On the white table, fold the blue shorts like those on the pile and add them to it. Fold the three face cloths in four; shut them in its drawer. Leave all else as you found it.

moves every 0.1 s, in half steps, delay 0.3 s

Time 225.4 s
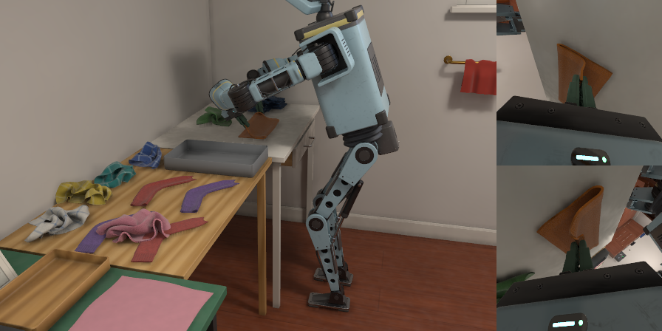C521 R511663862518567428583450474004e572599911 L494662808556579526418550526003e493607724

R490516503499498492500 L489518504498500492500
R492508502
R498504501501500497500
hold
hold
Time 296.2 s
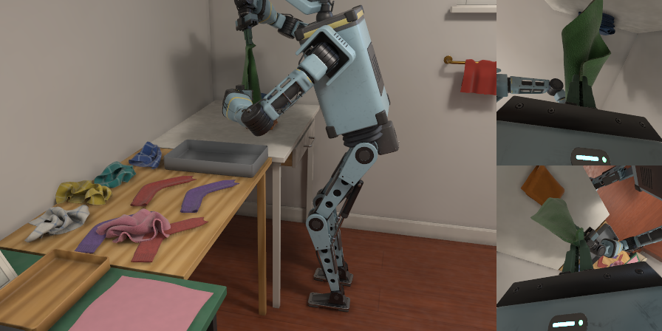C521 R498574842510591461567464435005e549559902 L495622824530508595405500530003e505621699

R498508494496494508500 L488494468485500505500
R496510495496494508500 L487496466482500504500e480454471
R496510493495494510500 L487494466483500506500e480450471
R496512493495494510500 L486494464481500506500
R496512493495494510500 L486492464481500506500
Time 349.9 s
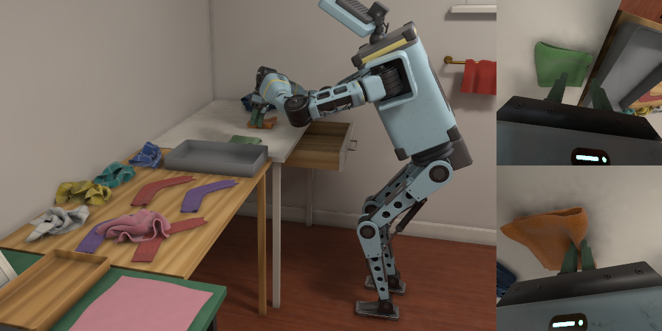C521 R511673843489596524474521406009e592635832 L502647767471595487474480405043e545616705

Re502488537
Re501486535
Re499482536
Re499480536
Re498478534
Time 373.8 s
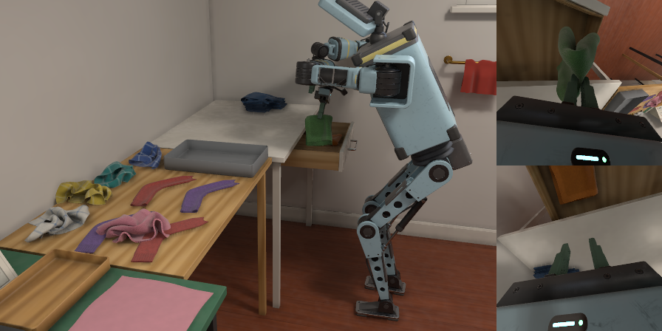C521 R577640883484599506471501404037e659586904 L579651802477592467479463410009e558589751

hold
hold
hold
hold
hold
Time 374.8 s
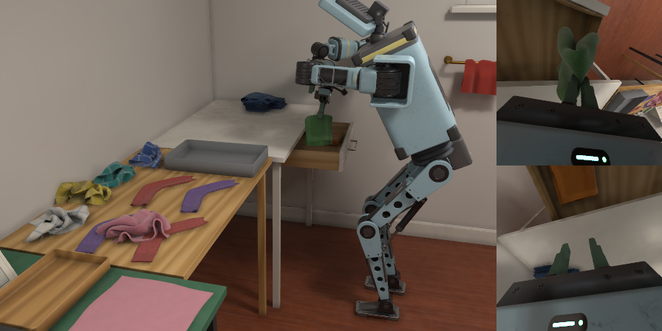C521 R578640883484599506471501404037e659586904 L579651802477592467479463410009e558589751

L501516504501500502500
L503532510503500501500
L503536510504502499500
L501532504504502499500
L499528496500500500500
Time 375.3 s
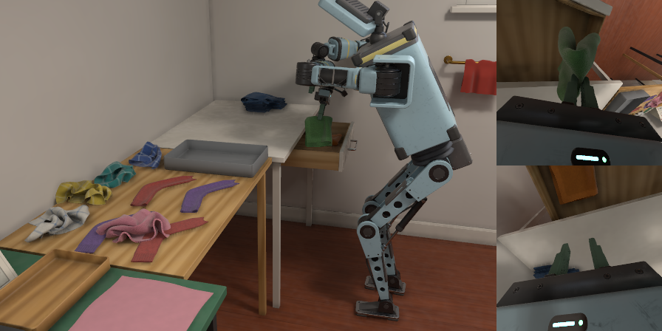C521 R578639883484599506471501404037e659586904 L579655803477592468479463409009e558591751

L499522490496498501500
L495516478492498502500
L491512467490498503500
L488512458490498503500
L486510456489498504500
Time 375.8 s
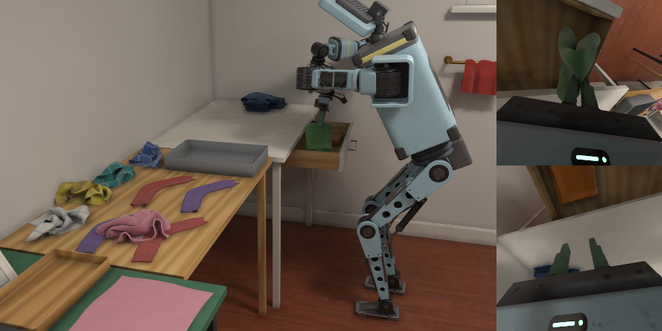C521 R578640883484599506471501404037e659586904 L579662801477592467479462410009e558595751

L486510458488498502500e489496485
L490512461488498502500e490486489
L493514473490500503500e498486501
L496518487492500502500e504492507
L500524500e511504513
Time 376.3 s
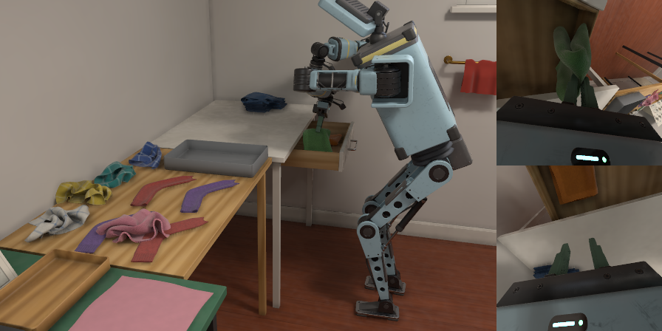C521 R577640883484599506471501404037e659586904 L575665790475587458481454413009e555595746

L502530512
L507528521502500499500
L508524525504500501500
L507520529506502500500
L510520530508502498500e509522508
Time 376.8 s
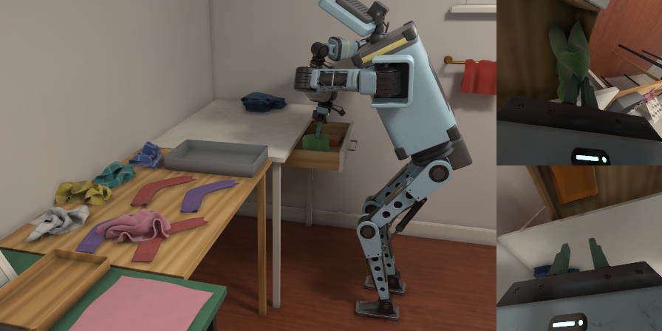C521 R577640883484599506471501404037e659586904 L576672790474586456482451415009e557597750

L510520530511502496500e505522503
L507524529513502496500
L507526527515502495500
L509528527515502495500
L507528527516502497500
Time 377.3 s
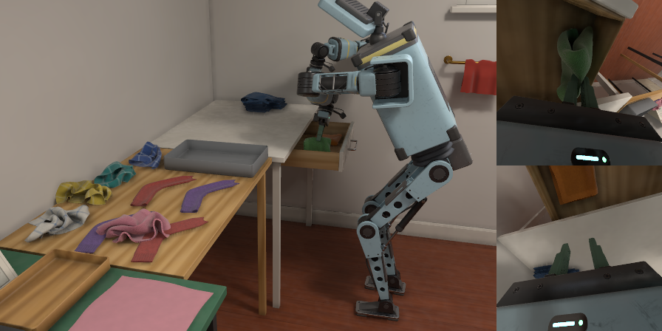C521 R577639883484599506471501404037e659586904 L578678798476590464479459411009e560602752

L508526525516502497500
L508526525515502495500
L506528525513502496500
L506528525513502496500
L508528525513502496500
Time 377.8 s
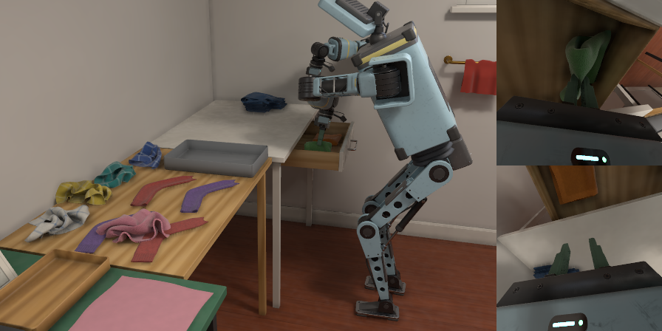C521 R578639883484599506471501404037e659586904 L580685806479595478477473407008e561607752

L508526525513502496500
L508526525512502498500
L508524525512502498500
L508524525511502496500
L505514515
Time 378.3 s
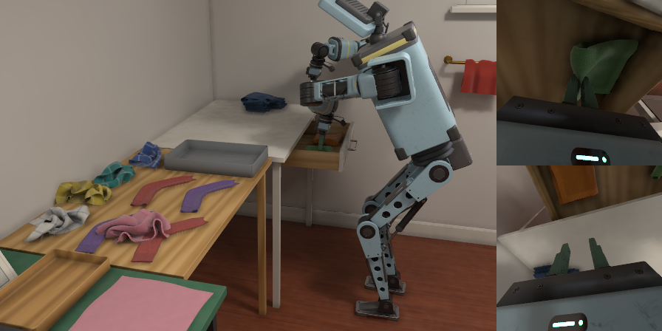C521 R577639883484599506471501404037e659586904 L582693812482598489474484405008e563612752

L502504506
hold
L500500500502500499500
hold
hold
L500500500500500500526
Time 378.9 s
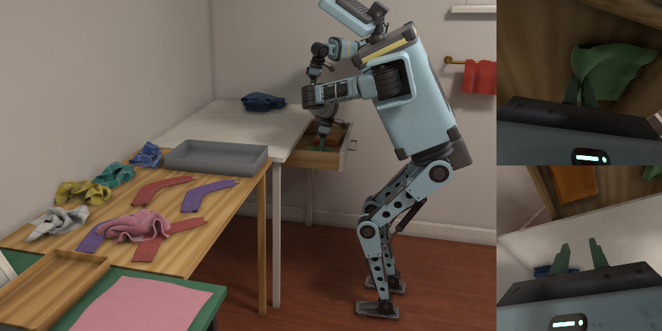C521 R578639883484599506471501404037e659586904 L583696816483598493473489404008e564615752

hold
hold
hold
hold
hold
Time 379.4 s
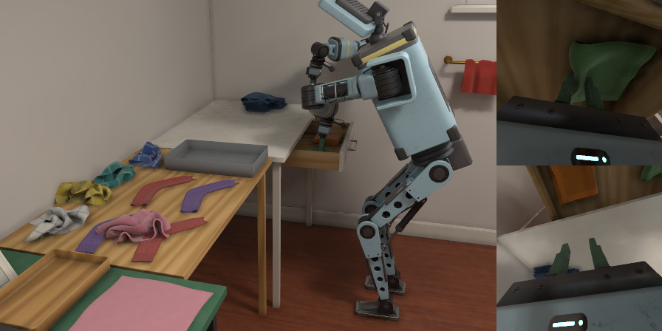C521 R578640883484599506471501404037e659586904 L583696816483598494473489404034e564615752

L506480504
L511460507e497496499
L511450507502500499500
L504448501506502498500
L498444494511502496500
L494444487517502494500
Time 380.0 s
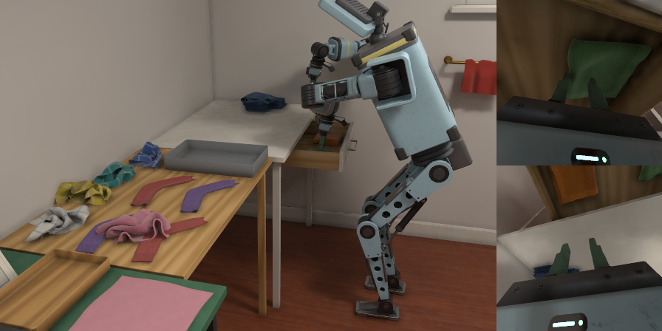C521 R578639883484599506471501404037e659586904 L585690817484598494473490404034e563613752

L491448478521502493500
L488454468521504493500
L486460463517502494500e459478433
L486468464513502496500
L493482479507502496500
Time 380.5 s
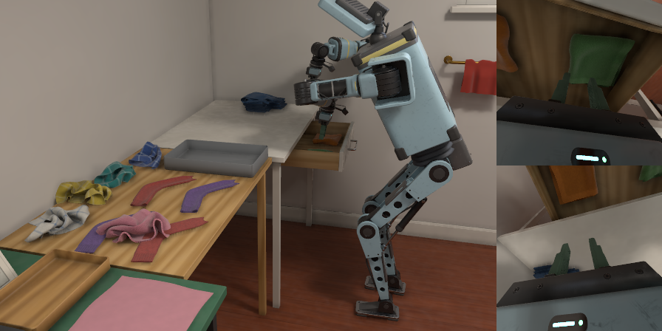C521 R578640883484599505471501404037e659586904 L583675813488599509471505404034e552607739

hold
L500500500
L500500500
L499498496
L488482483501498504500
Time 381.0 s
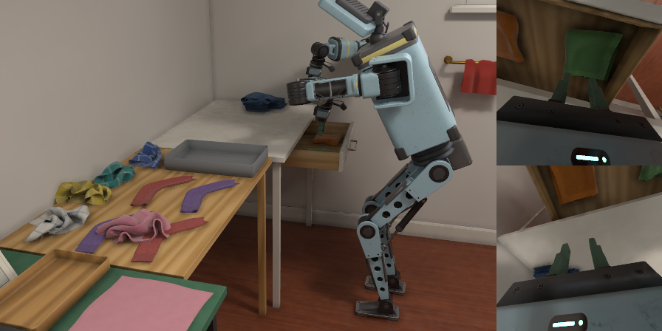C521 R578640883484599506471501404037e659586904 L581669807491598518470514406034e548605731

L477464469502496506500
L471454461502494506500
L469450457500494506500
L466448454500494506500
L461446452500494506500e482458445
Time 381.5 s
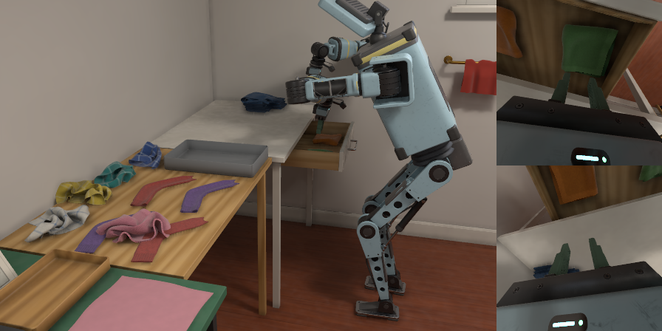C521 R577640883484599505471501404037e659586904 L578664803488598518471514405034e545601725

L456444449500494506500e485454440
L453442446501492508500e490458436
L450444445501492508500e492462429
L448448443502492508500e497464427
L445450442501492508500
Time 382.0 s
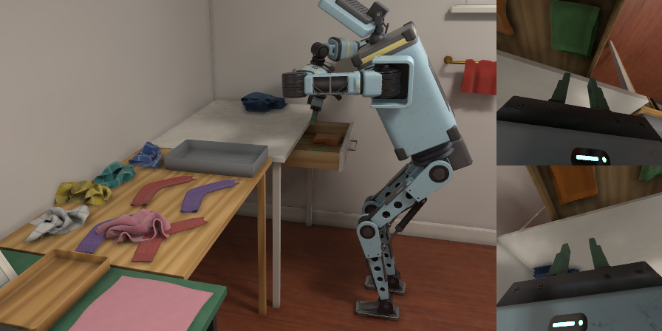C521 R577639883484599505471501404037e659586904 L567649789481596518476513404034e541590709

L443448441501492508503
L440454438499490509500
L435458437497490511500
L432458438495490512500
L430458439495488510503e518474438
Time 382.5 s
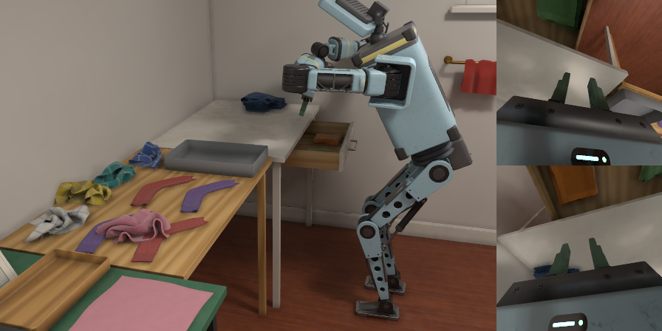C521 R578640883484599505471501404037e659586904 L552635773472594518483513402037e542582688

L427458437495488510500
L425460438495488510500
L422462441497488509500
L420464442497488511504
L418466442495488512500e518488465
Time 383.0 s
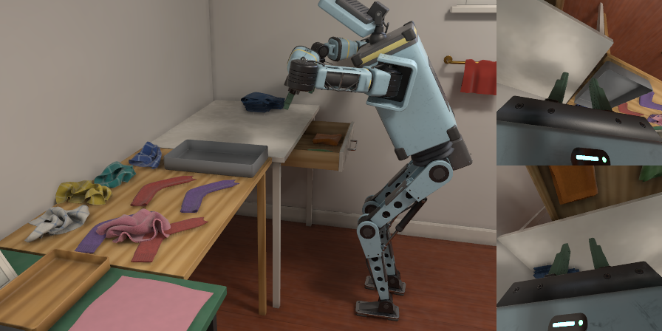C521 R578640883484599505471501404037e659586904 L532623756461591511492508401040e547576671

L418466442495490510500
L419468446495490510500
L419474446495490510500
L418476449497490509500
L419478453497490511504
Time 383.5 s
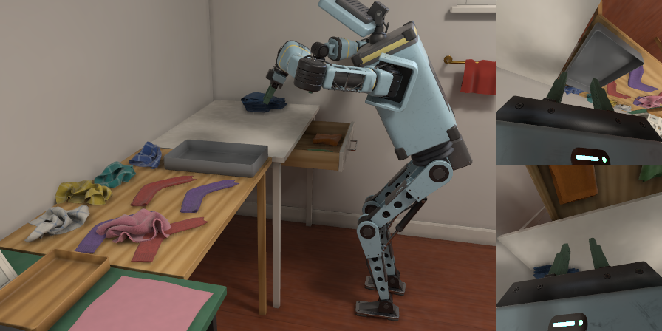C521 R578639883484599506471501404037e659586904 L510613739452587503502504400044e551574662

L424482455497490509500e503494497
L427484456497490509500e501492502
L428484460497492509500
L431488463496492508500
L436490466496492508500
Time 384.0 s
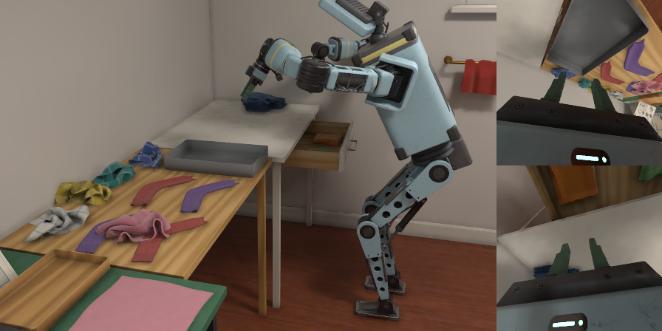C521 R577640883484599506471501404037e659586904 L488607726444583495511502401048e552574660

L446492469498494507500
L469496481
L490498495
hold
hold
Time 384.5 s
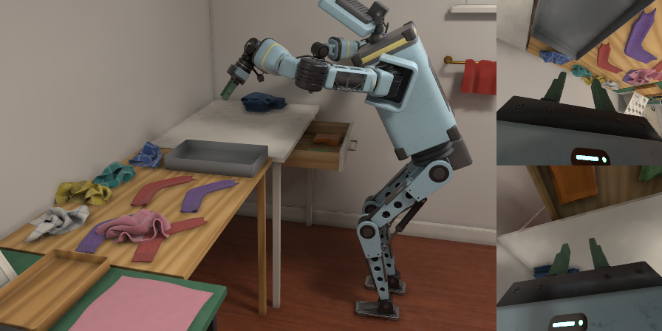C521 R577640883484599506471501404037e659586904 L471604716440579489518500402048e551574662

hold
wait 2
B500501500
B500503500
B500505500
B501506500
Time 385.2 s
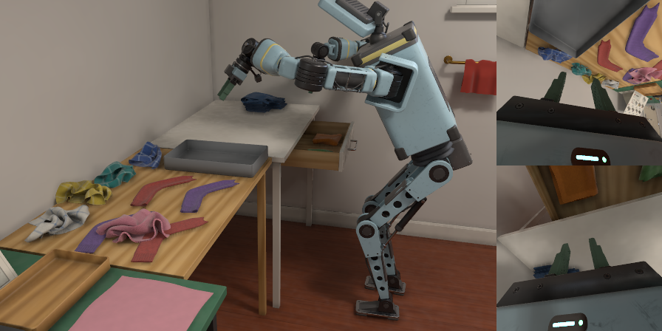C521 R577640883484599505471501404037e659586904 L471604716439579489518500402048e551574662

B501508500
B501509500
B500511500
B500512500
B501514500
